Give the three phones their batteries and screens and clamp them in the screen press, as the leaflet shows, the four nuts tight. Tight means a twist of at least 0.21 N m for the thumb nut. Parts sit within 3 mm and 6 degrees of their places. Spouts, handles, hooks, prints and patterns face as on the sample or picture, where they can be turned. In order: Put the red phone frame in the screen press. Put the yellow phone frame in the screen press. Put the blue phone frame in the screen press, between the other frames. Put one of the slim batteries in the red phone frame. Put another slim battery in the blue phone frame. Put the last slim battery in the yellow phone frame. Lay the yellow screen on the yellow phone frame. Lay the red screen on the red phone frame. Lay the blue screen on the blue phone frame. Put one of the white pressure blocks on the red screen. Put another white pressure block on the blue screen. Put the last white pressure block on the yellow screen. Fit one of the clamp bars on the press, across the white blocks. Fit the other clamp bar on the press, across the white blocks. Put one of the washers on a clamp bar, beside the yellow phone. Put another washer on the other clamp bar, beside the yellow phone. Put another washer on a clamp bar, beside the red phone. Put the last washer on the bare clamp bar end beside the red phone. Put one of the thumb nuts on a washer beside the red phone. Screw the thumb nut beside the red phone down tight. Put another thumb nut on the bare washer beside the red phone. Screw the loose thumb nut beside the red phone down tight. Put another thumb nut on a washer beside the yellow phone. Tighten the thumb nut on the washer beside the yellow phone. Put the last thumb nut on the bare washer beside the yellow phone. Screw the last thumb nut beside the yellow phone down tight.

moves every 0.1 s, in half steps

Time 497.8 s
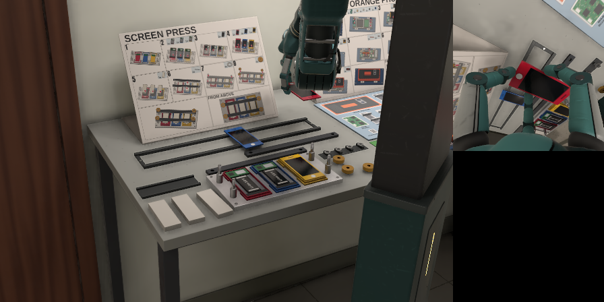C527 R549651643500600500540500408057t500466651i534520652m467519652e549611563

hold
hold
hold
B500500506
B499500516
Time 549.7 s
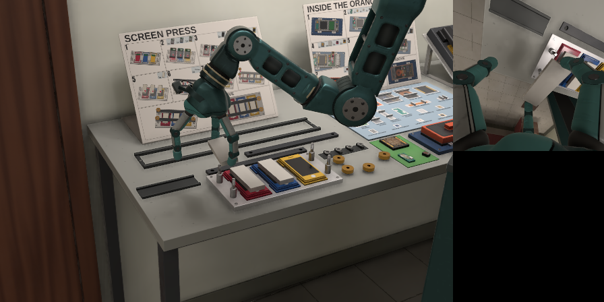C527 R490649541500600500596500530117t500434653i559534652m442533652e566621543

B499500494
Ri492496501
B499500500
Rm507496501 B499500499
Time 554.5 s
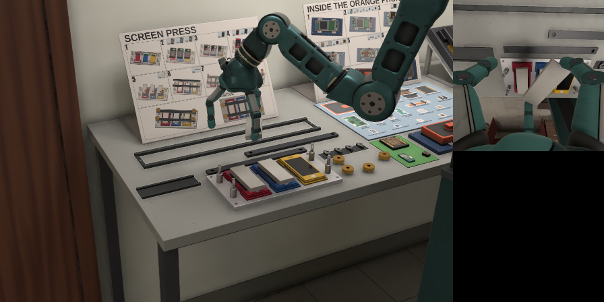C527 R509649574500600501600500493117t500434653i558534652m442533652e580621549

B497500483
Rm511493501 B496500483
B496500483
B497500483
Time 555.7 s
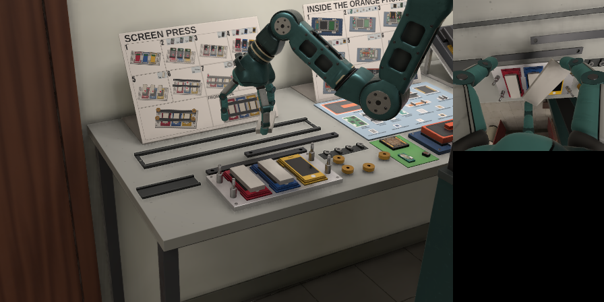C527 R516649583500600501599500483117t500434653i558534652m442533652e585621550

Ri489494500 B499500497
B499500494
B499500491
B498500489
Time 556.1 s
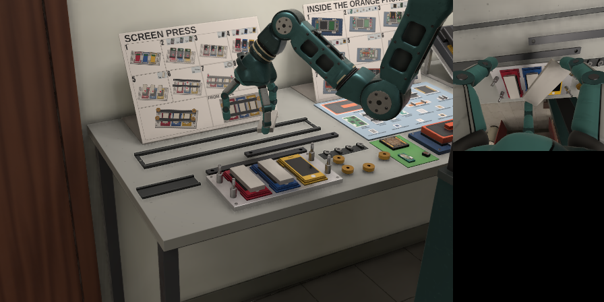C527 R517649584500600501598500482117t500434653i558533652m442533652e585621550

B497500487
B497500485
Ri489494501 B497500483
B497500483
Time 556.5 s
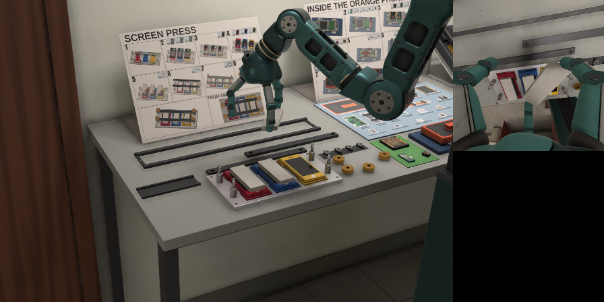C527 R521649587500600501597500477117t500434653i558533652m442533652e587621550

B496500483
B496500483
B497500483
Rm512493501 B497500484
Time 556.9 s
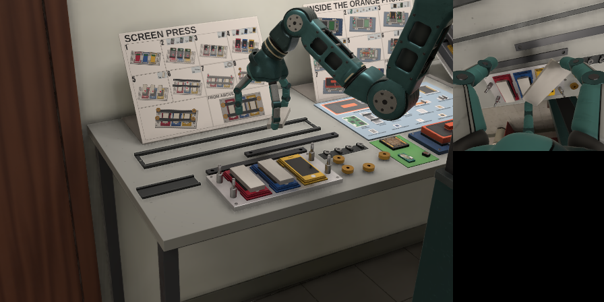C527 R525649590500600501596500473117t500434653i558533652m442533652e589621550

Ri489493502 B497500486
B497500487
B498500489
B499500492
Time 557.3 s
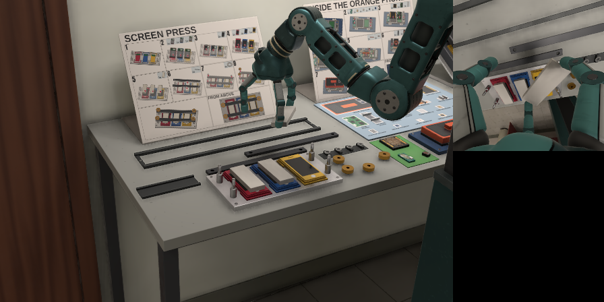C527 R528649592500600501595500469117t500434653i558534653m442533652e591621550

Ri488493501 B499500495
hold
B500500498
B500500497
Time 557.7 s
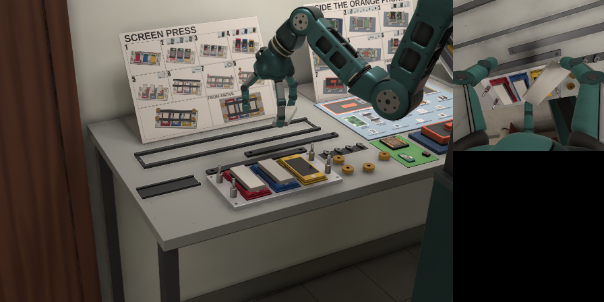C527 R529649593500600501595500468117t500434653i558534653m442533652e591621550

B499500495
B498500492
B498500489
B497500487
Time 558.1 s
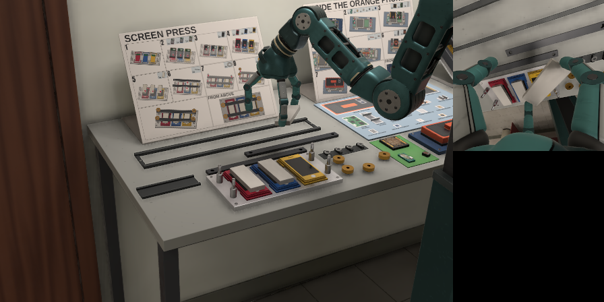C527 R531649595500600501594500465117t500434653i558534653m442533652e592621550

B497500486
Ri487493501 B497500484
Ri487493500 B497500483
B497500483
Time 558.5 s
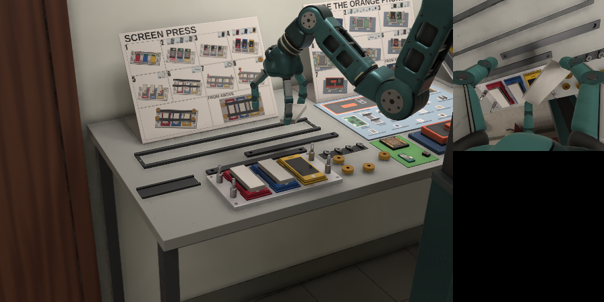C527 R535649597500600500592500461117t500434653i558533653m442533652e594621550

B497500483
Rm511493501 B497500483
B497500484
B497500485
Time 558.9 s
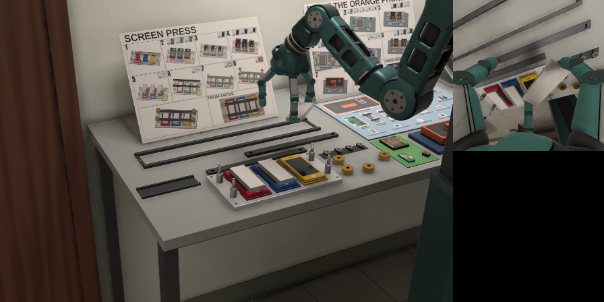C527 R540649600500600500590500457117t500434653i558533652m442533653e596621550

B497500487
B497500489
B498500492
B499500494
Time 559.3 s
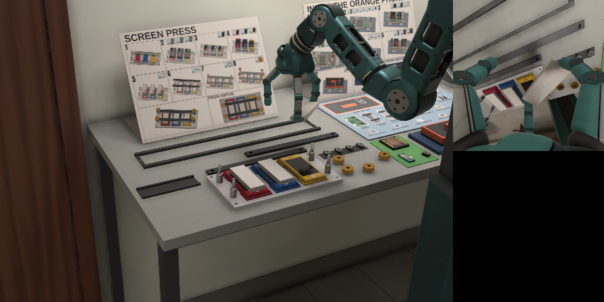C527 R543649601500600501589500454117t500434653i558533652m442533653e598621549

hold
Rm512493500 B500500498
B499500496
B498500492
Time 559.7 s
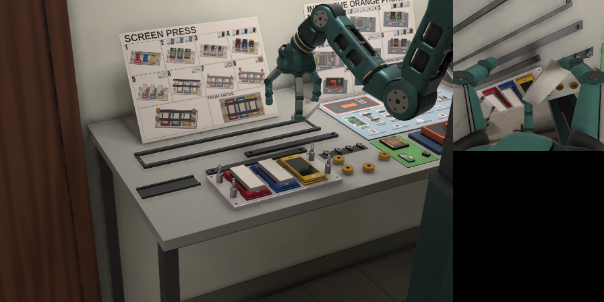C527 R544649602500600500588500453117t500434653i558533652m442533652e598621549

B498500488
Ri488493501m512493501 B497500485
B497500484
B497500486
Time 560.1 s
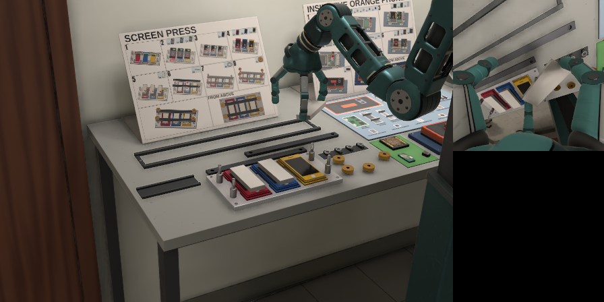C527 R547649603500600500587500450117t500434653i558533652m442533652e600621549

B498500490
hold
hold
Rm513493501
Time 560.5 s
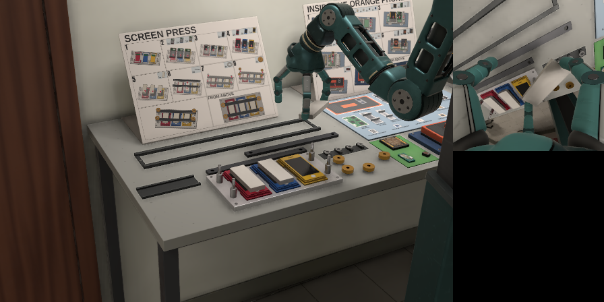C527 R549649604500600501586500448117t500434653i558533652m442533652e601621549

hold
hold
R498506487499490502500
R493512470499478504500m513493502
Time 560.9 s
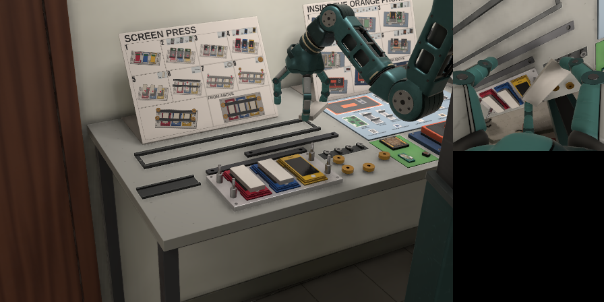C527 R549649603500600500587500450117t500434653i558533652m442533652e601621548

R488518448498462506500i488493502
R483524429498446508500
R479530415497434510500
R477532408498430512500
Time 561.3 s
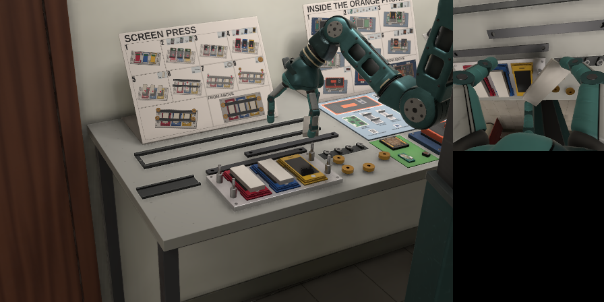C527 R545654589495600498599505485117t500434653i558534653m442533653e605623542

R479534409500428513500
R480538414500430513500
R483546429500442513500i487492501
R487548450501458511500
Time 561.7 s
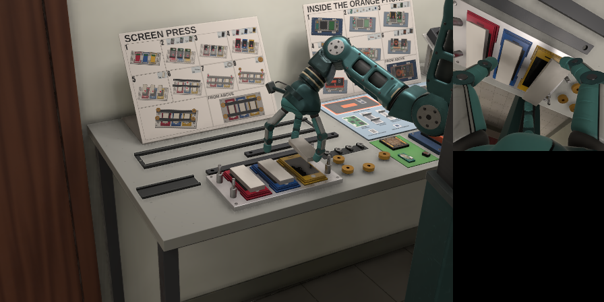C527 R540664570487599494592514536117t500434653i558533653m442533653e610624536

R492538472500476506500i487492500m513493500
R497526491
hold
R502504501
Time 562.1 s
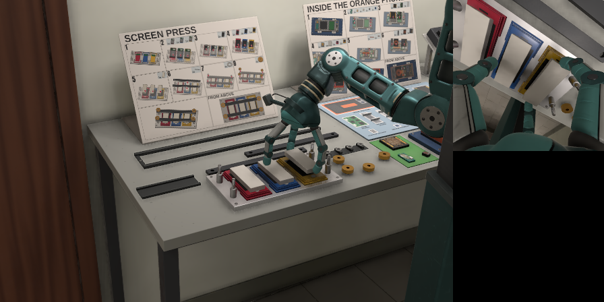C527 R540669568486599493589516543117t500434653i558533653m442533652e611624534

R500500500500500500500
hold
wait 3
R502506501
R502514501500498500500
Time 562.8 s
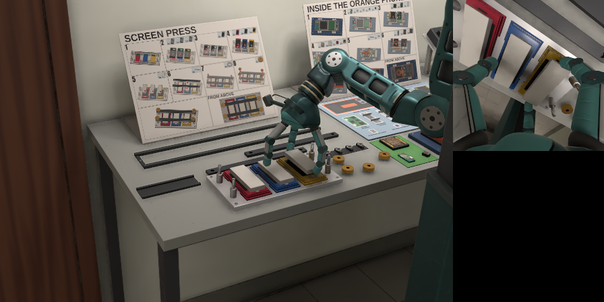C527 R540670568486599493589516543117t500434653i558533652m442533652e611624534

R500516500
R500510500
R500504500
R500502500
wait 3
Rt500494500i492496501m508496502
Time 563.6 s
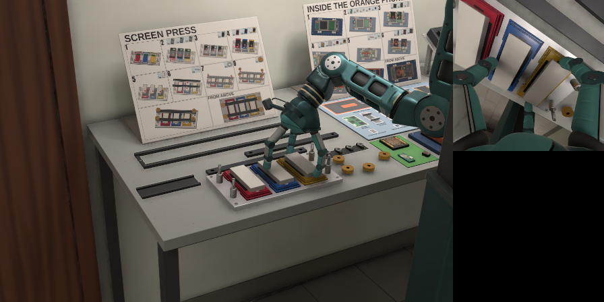C527 R540671568486599493589516543117t500434653i558533652m442533652e611624534

Rt500493500i494497502m506497502
Ri495497502m504497503
Ri496498502m504498502
Ri497498502m503498502
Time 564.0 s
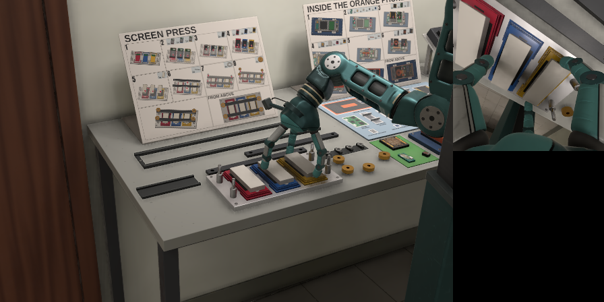C527 R539671568486599493589515543122t500427653i558534653m442534654e611624535

Ri498499501m502499501
Ri499499501m501499501
Ri499500500m500500501
Ri501500500m499500500
Rm498501500
R503502499i501501499m498501499
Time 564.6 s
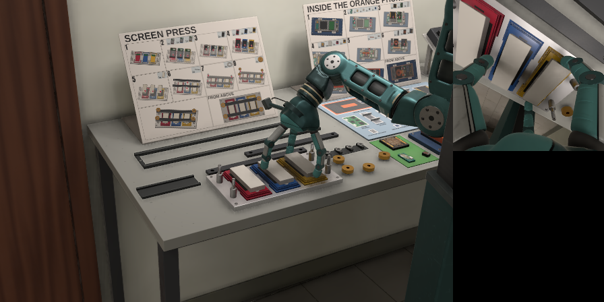C527 R539671568486599493589515543124t500427653i560534654m441534654e611624535

R503498499i502501499m497502499
R500492500i502501499m497502499
R500484500i503502499m497502499
R500482500
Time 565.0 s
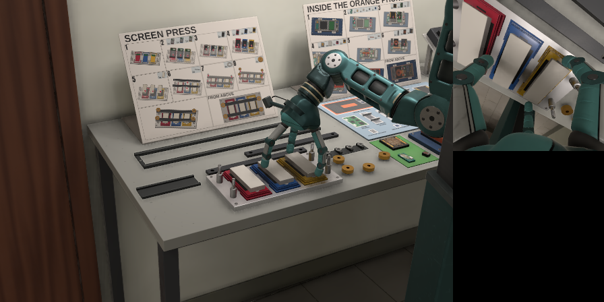C527 R540670568486599493589516543127t500427653i561535653m438536653e611624534

R500486500
hold
R500498500
hold
hold
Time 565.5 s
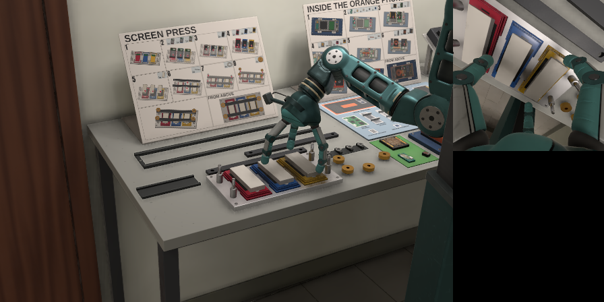C527 R540668568486599493589516543130t500427653i563537652m437537653e611624535

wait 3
Rt500497500i503502500m497502500
Rt500493500i506504500m494504500
Rt500490500i508505500m492505500
Ri507504500m493504500
hold
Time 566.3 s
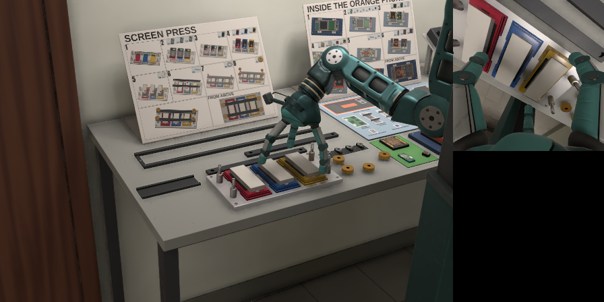C527 R540668568486599493589516543148t500417653i572541652m428541653e611624535

hold
hold
hold
R499490502t500507500i495497500m505497500
R503478505498502499500t500512500i490494500m510494500
